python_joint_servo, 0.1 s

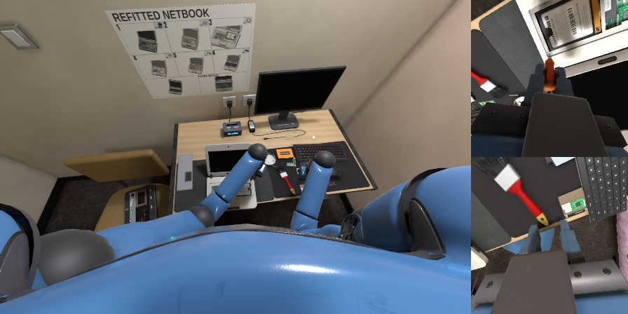R joints 28 -5 115 0 -110 -18, 357 -364 855, -1 1 -100, -18 -98 -1, 32. L joints -45 19 87 0 -105 -167, 409 -116 862, 0 0 -100, 53 85 0, 20. Torso joints 705. Base. Head -5 60. Camera 96 -6 1614, 49 -4 -87, -8 -100 0
right.servo_j([0.492, -0.087, 2.007, 0.004, -1.928, -0.306])
right.gripper.move(0.032)
left.servo_j([-0.791, 0.327, 1.512, -0.004, -1.840, -2.909])
left.gripper.move(0.020)
torso.move(0.705)
base.move(0.000, 0.000, 0.000)
head.move(-0.081, 1.051)

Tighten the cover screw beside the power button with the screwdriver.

right.servo_j([0.492, -0.088, 2.009, 0.004, -1.928, -0.306])
left.servo_j([-0.792, 0.329, 1.530, -0.004, -1.861, -2.725])
left.gripper.move(0.000)
